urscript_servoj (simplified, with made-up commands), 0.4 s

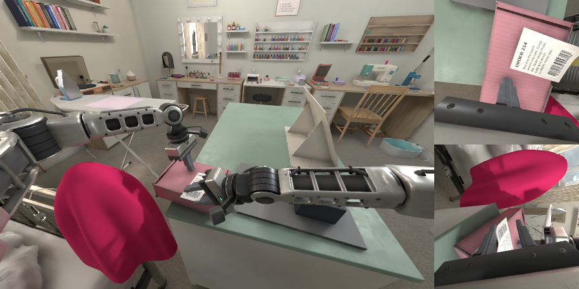R joints 85 18 -104 108 64 -21 -71, 359 160 102, 7 84 -54, 4 54 84, 40. L joints 88 52 -92 93 98 -79 -55, 478 226 83, -1 -21 -98, -100 7 0, 0. Torso joints 360. Base. Head 16 34. Camera 125 24 452, 80 23 -56, 27 -96 0
right: servoj([1.4893, 0.3065, -1.8189, 1.8920, 1.1158, -0.3608, -1.2342])
right: rq_move(162)
left: servoj([1.5389, 0.9009, -1.6143, 1.6148, 1.7168, -1.3759, -0.9519])
left: rq_move(255)
set_torso([0.360])
set_base([0.000, 0.000, 0.0000])
set_head([0.2781, 0.5930])

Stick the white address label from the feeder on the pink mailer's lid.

right: servoj([1.6085, 0.4949, -1.8270, 2.0909, 1.2289, -0.3672, -1.2783])
left: servoj([1.5813, 0.9056, -1.5844, 1.6205, 1.7441, -1.4416, -0.9403])
set_base([0.000, 0.000, 0.0002])
